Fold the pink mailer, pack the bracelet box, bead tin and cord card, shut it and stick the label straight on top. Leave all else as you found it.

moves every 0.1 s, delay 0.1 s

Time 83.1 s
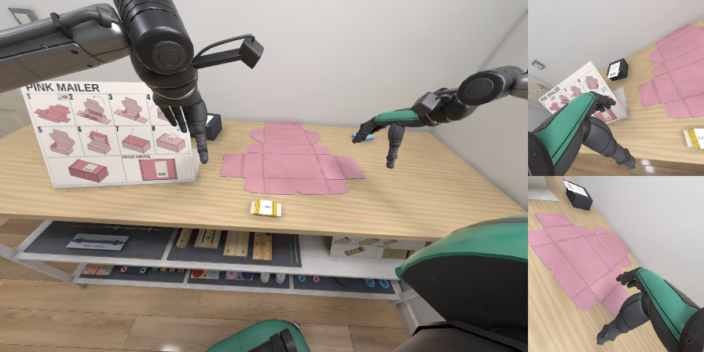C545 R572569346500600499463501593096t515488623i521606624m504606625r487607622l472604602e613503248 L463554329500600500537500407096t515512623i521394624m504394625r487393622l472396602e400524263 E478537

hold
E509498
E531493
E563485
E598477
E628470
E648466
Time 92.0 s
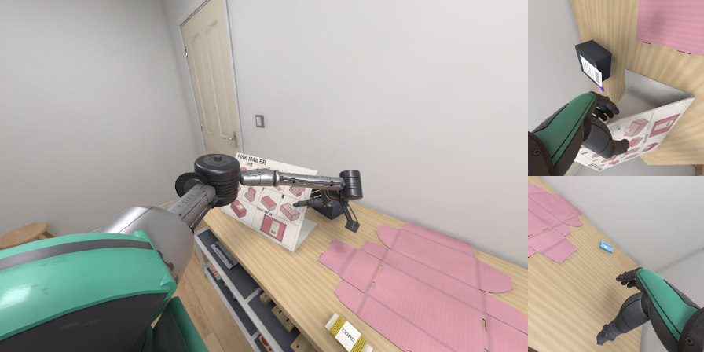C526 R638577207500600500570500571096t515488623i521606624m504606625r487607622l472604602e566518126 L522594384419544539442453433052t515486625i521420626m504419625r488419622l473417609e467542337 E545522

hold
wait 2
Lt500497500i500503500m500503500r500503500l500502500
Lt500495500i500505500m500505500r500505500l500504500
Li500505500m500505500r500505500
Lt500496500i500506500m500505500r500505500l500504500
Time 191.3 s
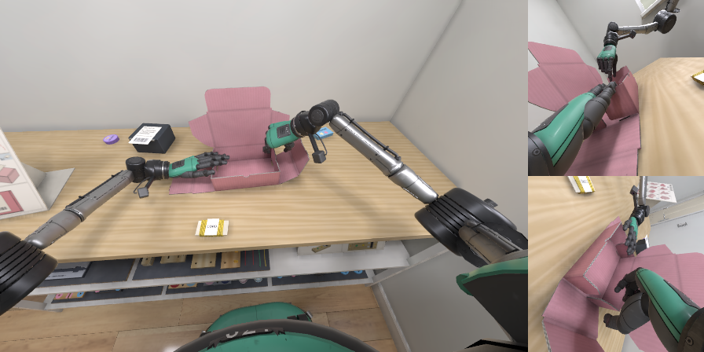C548 R507598367502587549400506493029t515516624i515578625m506543574r490540566l478539559e585572288 L448621352560579509425560472030t554396575i526357597m504347602r483357601l460378586e398573266 E492543

R520482498485497511500 Lt502504505l500501501
R520483498485497512500 Lt501503505
R522486499486498512500 L500510498t500503505l500501502
R526490501486499513500 Lt500503504
R530494502487499514500
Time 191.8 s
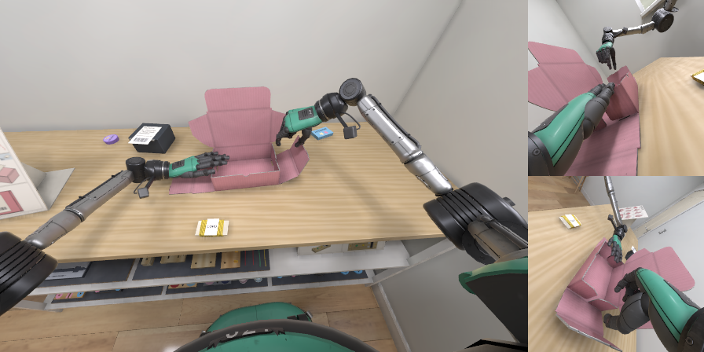C548 R516588364482595525402484489029t515516624i515578625m506543574r490540566l478539559e587569288 L448622352560579510425560472028t550395575i526357597m504347602r483357601l460376584e398573266 E492543

R533496504488500515500 Lt503503504l500504504
R535501505489501514500 Lt503503504l500504505
R537506507489501512500
R536513508490501511500 Lt503503503l499502502
R532519508493501510500 Lt504503503l500504505
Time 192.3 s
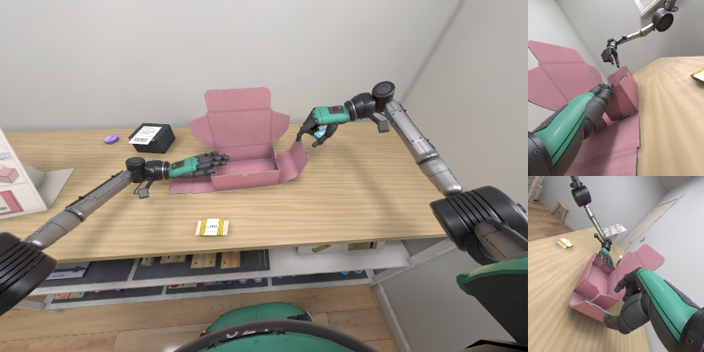C548 R532587365459591506409459495029t515516624i515578625m506543574r490540566l478539559e588569287 L448622352560579510425560472028t548394575i526357597m504347602r483357601l461376584e397573266 E492543

R524525506495501510500 L500510498l499505506
R514528503497502511500 Lt504503502l499506506
R506528502499502511500 Lt504503502l499503502
R501528501500502511500 Lt505503502l499504504
R497526500500501510500 Lt504502502l499501500
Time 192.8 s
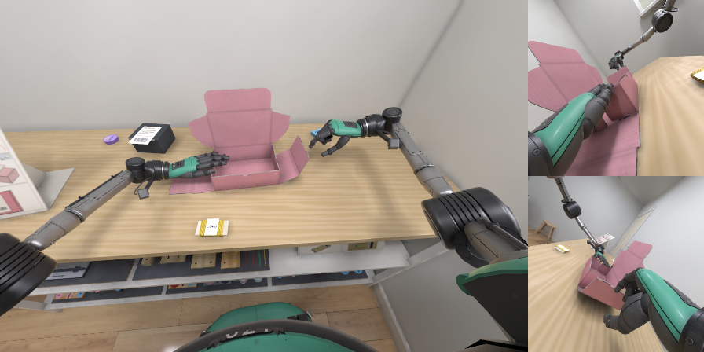C548 R542598367442582501418442501029t515516624i515578625m506543574r490540566l478539559e585572288 L448622352560579511425560473028t547394575i526357597m504347602r483357600l460378586e397573266 E492543

R496525500500501509500 Lt505503503
R496518501500500507500 L500510499t503502503
R498510501 Ll499501501
Ll499501501
Lt504504504l500502503
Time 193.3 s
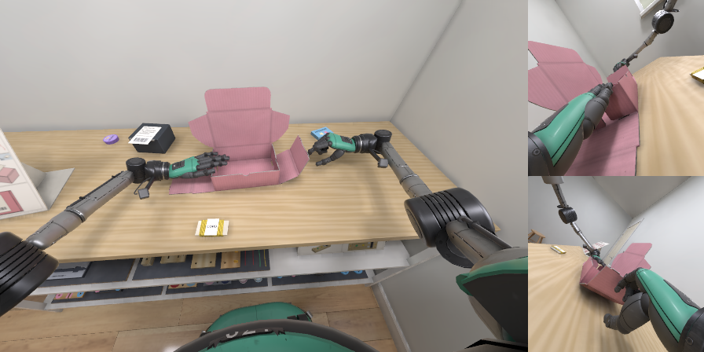C548 R541608367431573501427431502029t515516624i515578625m506543574r490540566l478539559e579574290 L448622352560579510425560472027t548393573i526357597m504347602r483357600l460377584e398573266 E492543

L501509498l500503504
R498500500 Lt505504504
R490503499 Ll500503504
R482504498500501499500 L500510498t504504505l500503504
R478500497 Lt504504505
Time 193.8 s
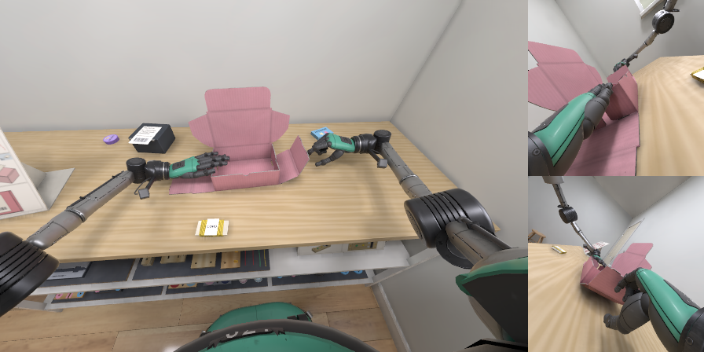C548 R540608367432573501427432502029t515516624i515578625m506543574r490540566l478539559e579574290 L448622352560579510425560472027t548394573i526357597m504347602r483357600l460376583e398573266 E492543

R480493497e505508491 Ll500505505
R480487498501499500500 Ll500505506
R478485498
R475485497500497500500
R473487497499496500500
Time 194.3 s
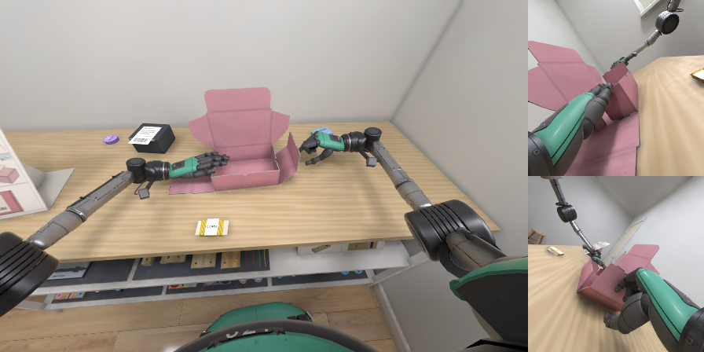C548 R529604365432574502426432501029t515516624i515577625m506543574r490540566l478539559e580578286 L448622352560579511425560473027t547394574i526357597m504347602r483357600l460376584e398573266 E492543

R472490497500496500500
R472494497500496501500i499501501
R472498497500496500500i499502501
R472500497500496500500 Lt505504504l499505505
R474503497500497498500
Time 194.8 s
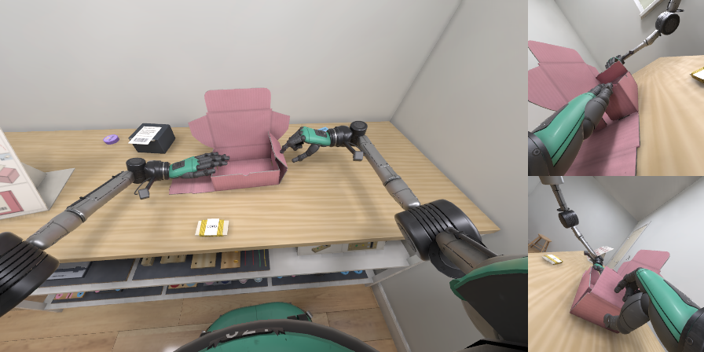C548 R516600363432573497427432496029t515516624i515577626m506543574r490540566l478539559e576580287 L448622352560579511425560473027t547394574i526357597m504347602r483357600l461377585e398573266 E492543

R476504497500497496500
R480503498500498492500 Ll498504504
R482503499501498488500
R486503500502499484500e503491507
R488503500502499482500i501500499
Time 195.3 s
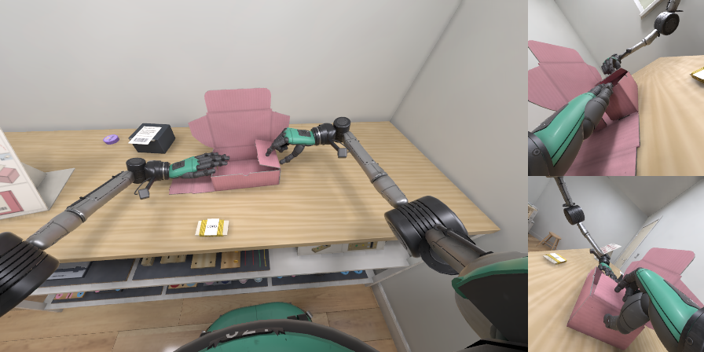C548 R505601361440580494420440492030t515516624i514579626m506543574r490540566l478539559e572579289 L448622352560579511425560473027t547394574i526357597m504347602r483357600l460378586e398573266 E492543

R491503500502500481500i501499499
R492504500502500481500
R493505501502500481500
R493506501501500481500
R493506500501500481500t501502500 Lt505505505l499503503
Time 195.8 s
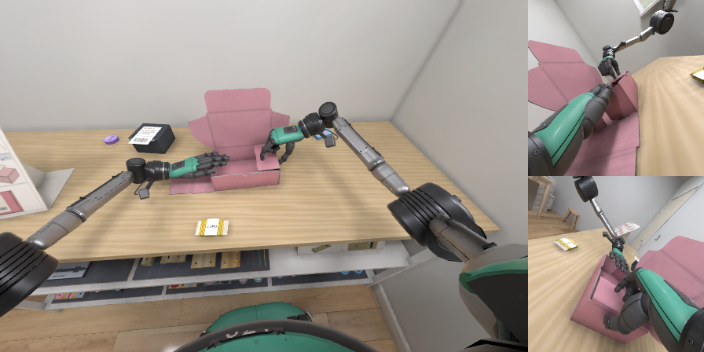C548 R502603361469595497406468490031t515514624i515578625m506543574r490540566l478539559e573574293 L448622352560579511425560473027t547394574i526357597m504347602r483357600l460378586e398573266 E492543

R494506500502500482500t501503500
R496504501501500488500t501505500i500497500
Rt501509499i501492500m500500498r500500498l500500499 Lt505504505
Rt501515498i501488499m501500497r500500497l501500497
Ri501488498 Lt504503505
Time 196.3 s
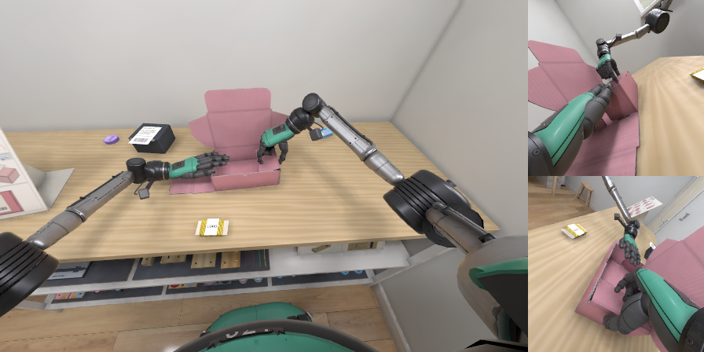C548 R501605361492600499401492490031t515514624i515576625m506543573r490540566l478539559e571570297 L448622352560579510425560473028t547394574i526357597m504347602r483357600l460378585e398573266 E492543

Rt501511499i500495499m500500497r500500497 L500510498t504504504
Rt501507499i500502500m500500497r500500497l500500498 Lt505504504
Rt500504500i499505501m500500497l500500498 Lt504504504
R498502501500500499500t501512499i500498500m500500497r500501498l500501498 Lt504504505
R499503501501500496500t502523495i502485496m500501498 Lt504504504
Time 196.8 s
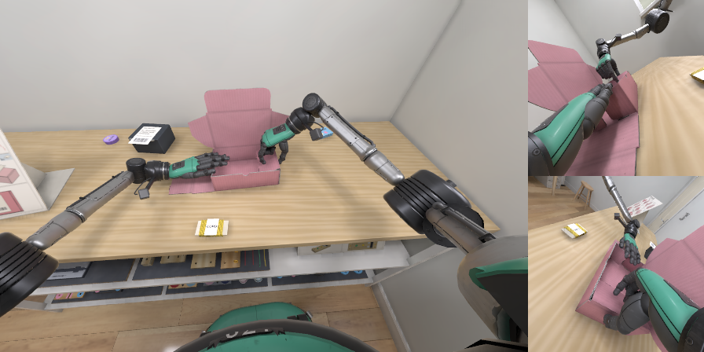C548 R501605361492600499401492490026t515515624i516571624m506543568r490540561l479540555e571570297 L448622352560579511425560473027t547394574i526357597m504347602r483357600l460378585e398573266 E492543

R500505501501499494500t502533491i503474491m500501498r500501498l500501498 Lt505504504
R500506501500499494500i503478493m500501498r499501498 Lt506504504
R499505501500500495500t503533489i502483494m500501497r499501497l500501498
R500504501t503526491i502487496
R502505501500500500500t503526491i502486495r500501498l500501499 Lt505504504
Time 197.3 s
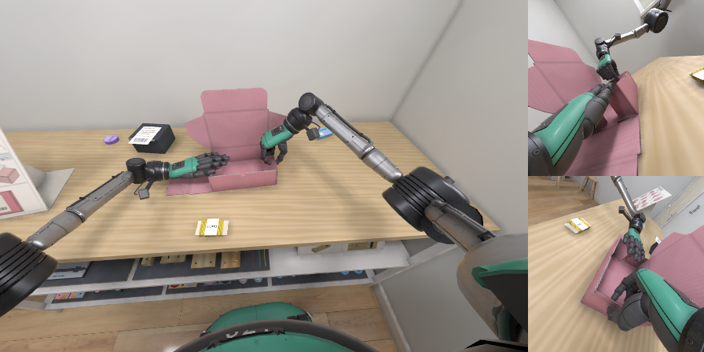C548 R502606361501600500401501489004t515531622i517555620m506544565r490542558l478541552e570569298 L448622352560579511425560473028t549394575i526357597m504347602r483357600l460378585e398573266 E492543

R503506502499500503500t504527490i503484494m500500499 Lt506505504
R504508502499500504500t503528489i503481492r500501499l500500499
R504508501499500505500t503526490i502479491
R505509500499499507500 Lt506504504
R506510502498500508500 L500511499t505504504
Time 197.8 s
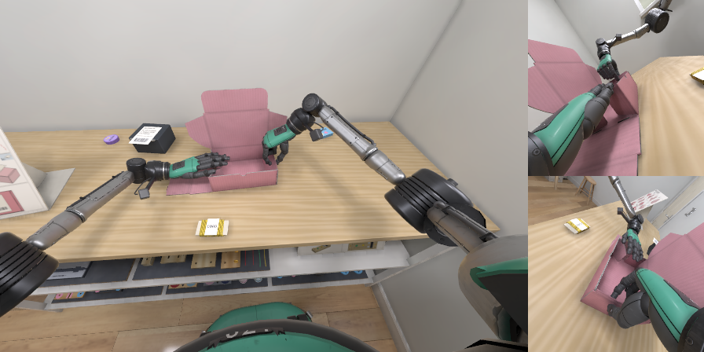C548 R504606361496600501401496490001t516534622i518557623m506545563r490543556l478542551e572570297 L448622352560579511425560473028t549395574i526357597m504347602r483357600l460378585e398573266 E492543

R506511503498500509500
R507511503498500510500 Ll500503504
R508512503498500511500
R508512503498500511500t504521491 Lt505503503l500503504
R507512503498500508500t504521491i505474488 Ll500503504
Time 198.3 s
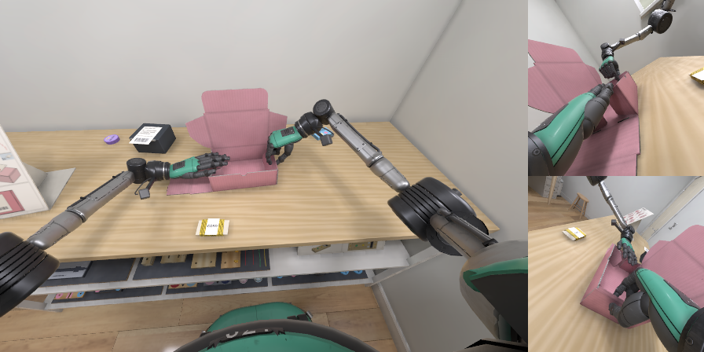C548 R505607361479598498403479489000t515538622i516560624m507545563r490543556l478542551e573573294 L448622352560579511425560472028t548394575i526357597m504347602r483356600l460377585e398574267 E492543

hold
R504511503499501501500 Lt504503503r500498497l500505505
Lr500499498l500506507
Lr500498497l500505506
Ll500503504
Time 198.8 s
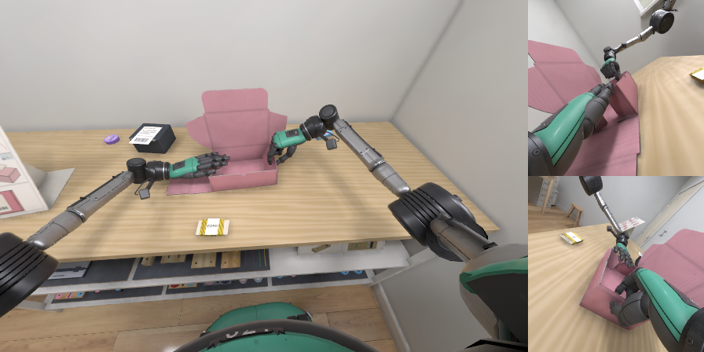C548 R505607361470595497405470490000t514540621i516562625m507545563r490543556l478542551e574575293 L448622353560579511425560473027t548394574i526357597m504347602r483357600l460377585e398574267 E492543

R504514503499500498500 Lt505503503r499497496l500504504
R505517504 Lr499497497l500505505
R506520504
R506523504499500497500 Lt505503502r500497496l500505506
R505524504499500495500 Lt506504502r500498497l500504504
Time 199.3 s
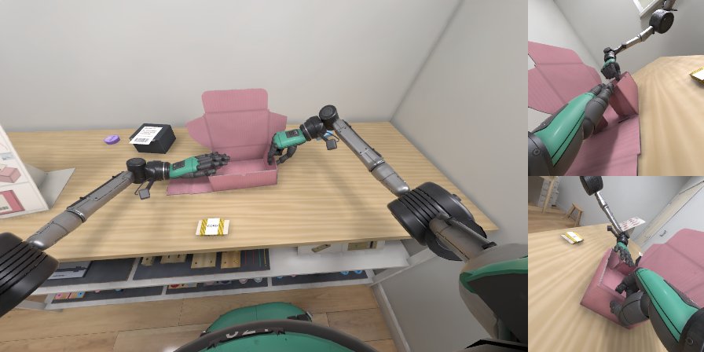C548 R506607362470595497405470489000t515543620i516563625m507545563r490543556l478542551e573574294 L448622353560579512425561473028t549395575i526357597m504347602r482356599l460376585e398574267 E492543

R504523503499500493500 Lt507504502r500500499l500505505
R503520503500501491500 Lt506503502l500504504
R502521502500501490500 Lr500501501l500505505
R502522502499501489500 Lt504502501l500504503
R502523502499500488500t502512495i505471487 Ll500504503
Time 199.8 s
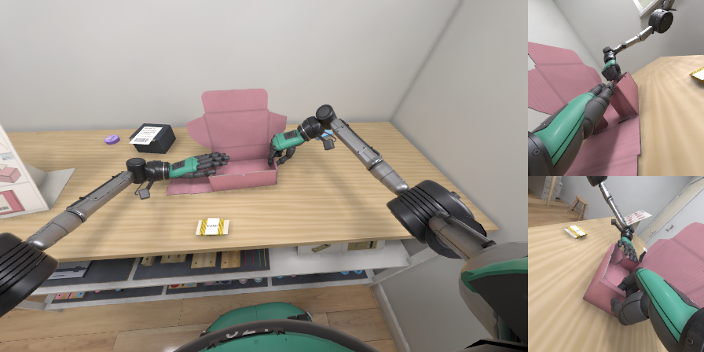C548 R506610363479598499403479489000t516546618i516563625m506545562r490543556l478542551e573574295 L448622353560579512425561473029t550395575i526357597m504347602r482355597l460377585e398574267 E492543

R501524502499500488500e498496504 Lt504502501l500504503
R501525502499501488500 L500512500t503501501l500504503
R502525502499501488500 Ll500503502
R503525502498500488500 Lt501501501l500502501
R503525502498500488500 Lt501501501l501502500
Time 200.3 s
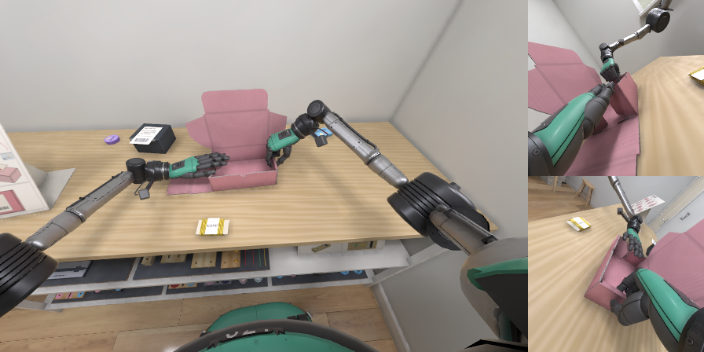C548 R506610363493600502401493489000t516543620i516561624m507545560r490543556l478542551e573570297 L448622353560579512425561473028t551395575i526357597m504347602r482355597l459377585e398574267 E492543

R503525502498500489500 Lt503502501l501501500
R505524502498501492500 Ll501501499
Rt502518492i504476489 L501510502
R507523502 L501510502t503503504l500499498
L501510502t502503504l500501501
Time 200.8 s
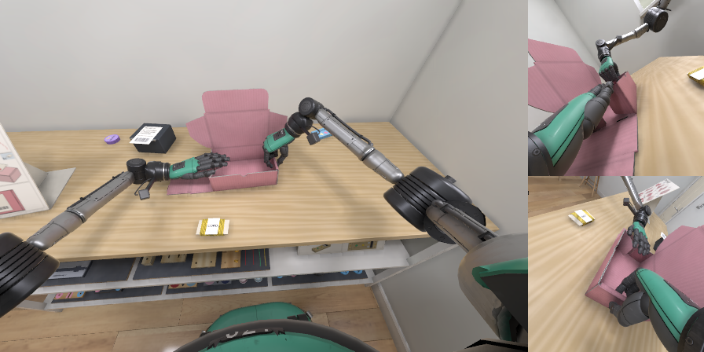C548 R505611363504600502401504489000t516540621i517558623m507545559r490543556l478542551e571569299 L448623352560579510425560472027t551394572i526357597m504347602r482355597l460377583e398574267 E492543

L501510502t501503505
L501511502l500502503
Lt500503506
Ll500502503
hold
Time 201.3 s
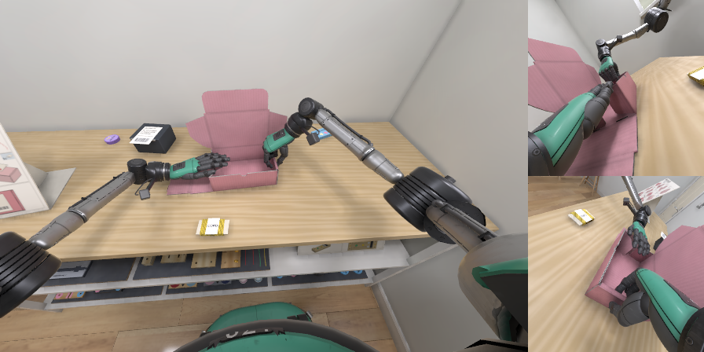C548 R505611363504600503401505489000t516540621i517558623m507545559r490543556l478542551e571569299 L448623353560579510425560472027t550393572i526357597m504347602r482355597l460377583e399574268 E492543

L500512502t501504506l500502503
R506521502t502514494i502481492 Lt501505507l500502503
R504518501t501510496i501485494
R503514501497500499500t501507498i502488496 Lt502505507l500503504
R503511502497500502500t501505498i502491497 L501512501l500502503
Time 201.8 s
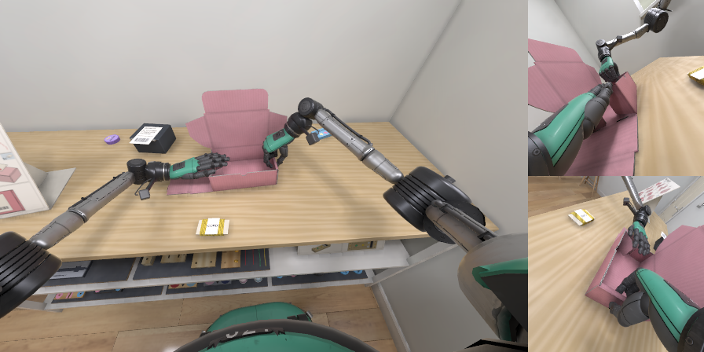C548 R505611363505600502401505489000t515539621i516558623m507545559r490543556l478542551e571569299 L448623353560579510425561473027t548394573i526357597m504347602r482355597l460376584e399574268 E492543

R503508502497500506500t501505499i501492498 Lt501504507l499503504
R504507502497500511500t501505499i501493498
R505505502497500514500t501508498i501490497 L500512500t500504507
R506505502497500515500t501508498i501492498 L500512500t501505507l499504504
R506504502497500515500t501507498i501493498 Ll499504504
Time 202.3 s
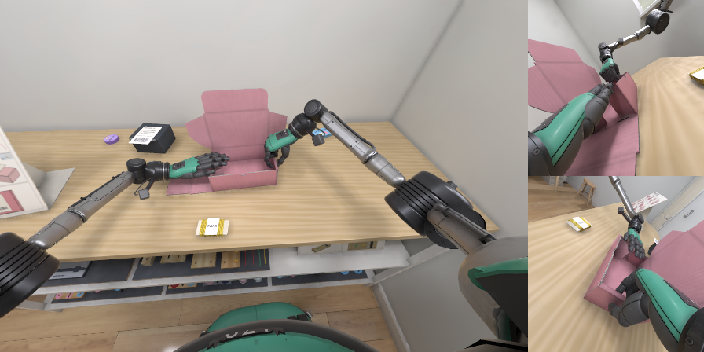C548 R505610362492600499401492489000t515537622i516557623m506546562r490543556l478542551e572571296 L448622352561579511425561473027t549394574i526357597m504347602r482355597l461376584e398574267 E492543

R506504502497500516500t501505499i501495499 L500511500l499504504
R505504502498501513500t501502500i501497499
Rt501500500i500498499m500499501r500500501l501500501
Rt500498501i500499500m500499502r500499502l501499502
Rt500497501i500499500m500499503r500499503l501499503 Ll498503503
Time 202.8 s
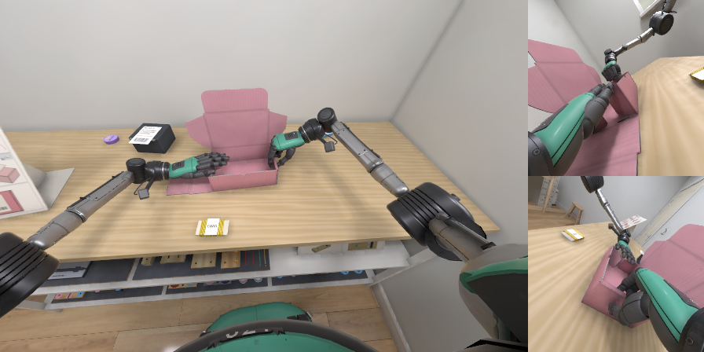C548 R505610361471596497405471490000t515537623i516559625m506545563r490543556l478542551e573575293 L448622352560579510425561473028t549395575i526357597m504347602r482355597l461378586e398574266 E492543

Rt500497501i500499500m500499504r500499503l500499503 L501511499
Rt500496501i499502500m500499511r500498508l501498507
Ri499502500m500499511 Lt500503505
Rm499501510l500499504
Rm499502507 L500512500t500503504
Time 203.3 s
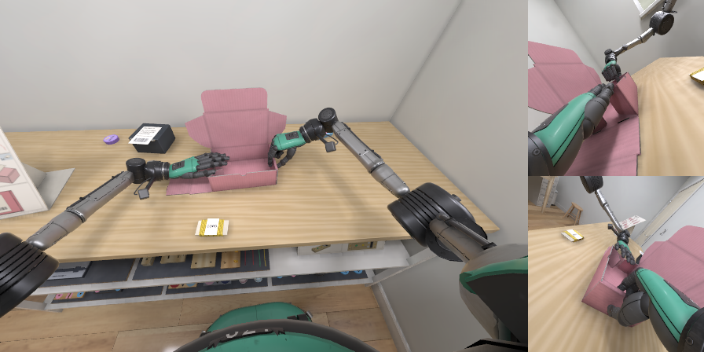C548 R506609362470595497405470490005t515533624i515563626m507542571r490540565l479539558e573575293 L448622352560579510425561473028t549395575i526357597m504347602r482355597l459378586e398574266 E492543

Lt501503504l500503503
Ri500497500m500502506
R499501502500500500500 Lt500502504
Ri500496499m500503505 Ll501503504
Lt500503504
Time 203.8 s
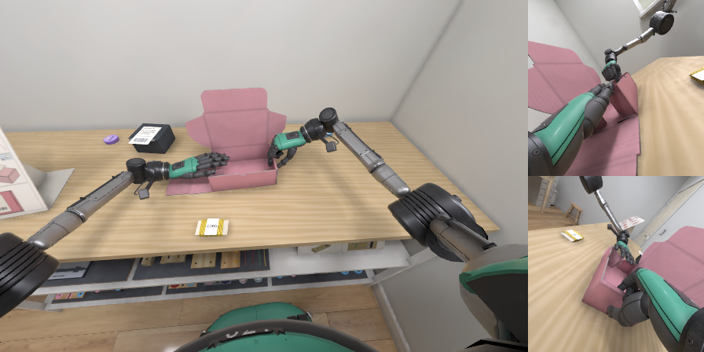C548 R506609362470595497405470490006t515532624i515564626m506543575r490540566l478539559e574575293 L448622352560579511425561473028t550395575i526357597m504347602r482355597l459378586e398574266 E492543

Lt500502504l501503504
Ri500496499m499501502 Ll500503503
Rm499501501 Lt499502504
Lt499503504
Lt502504505
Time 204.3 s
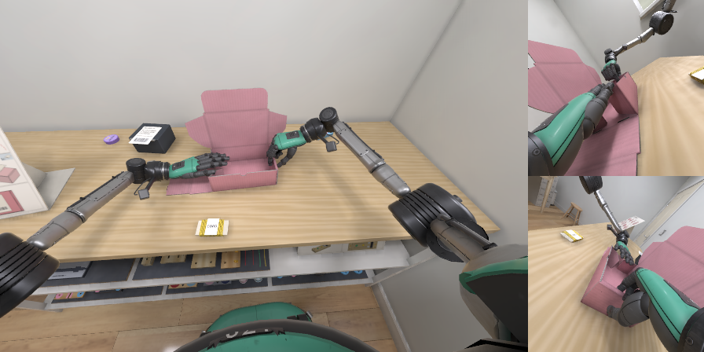C548 R506609362470595498405470490006t515532624i515563626m506544576r490540566l478539559e574575293 L448622352560579511425561473027t550394574i526357597m504347602r482355597l461377585e398574266 E492543

Ri500496499m500500501 Lt503504505l499503504
Lt504505505
Rt500504500i500498499m500500499 Lt503504505l499503504
R500503501t500505500i500499500m500499499 Ll499503503
R500503501499500500500t500505500 Lt502503504l499504504
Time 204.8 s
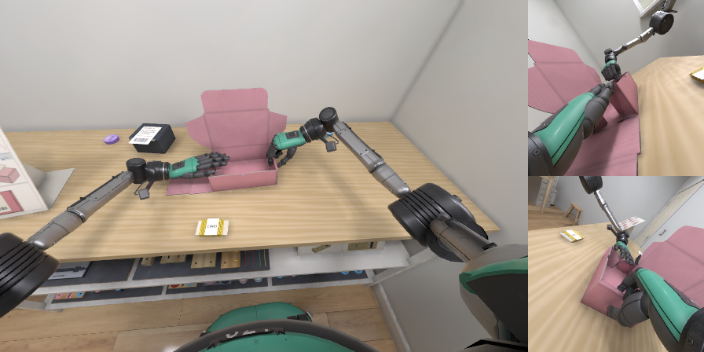C548 R506609362470595497405470490006t515532624i515562626m506544575r490540566l478539559e574575293 L448622352560579511425561473028t550395574i526357597m504347602r482355597l460376584e398574266 E492543

R500504501t500505500 Lt503504504
R499504501499499500500t500504500i500499500
Lt502504504
Rt501508497i502489497m500500499r500500499
Rt502520491i504477491m500500497r500500497l501501498 Lt502503505
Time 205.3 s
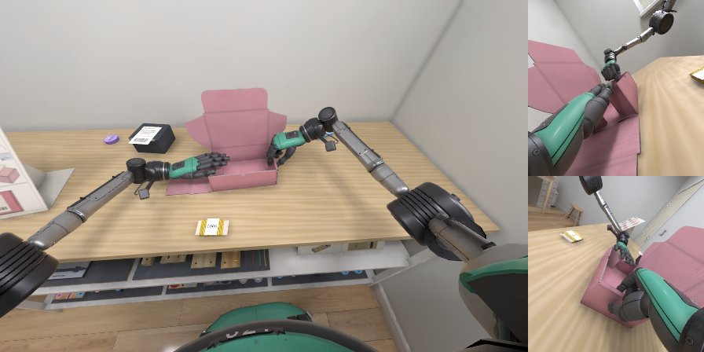C548 R505609362470595497405470490001t515538625i515563626m506544574r490540566l478539559e573574293 L448622352560579511425561473028t550395574i526357597m504347602r482355597l460377585e398574266 E492543

R499504500t504530484i506468484 Lt503503505
Rt504530485i506472486m500500497r500500497l501501497 Lt501503505
Rm500500497r500500497 Lt500503504l498504504
Rl500500498 Lt501503504
Rm500500497r500500497l500500498 Lt500503504
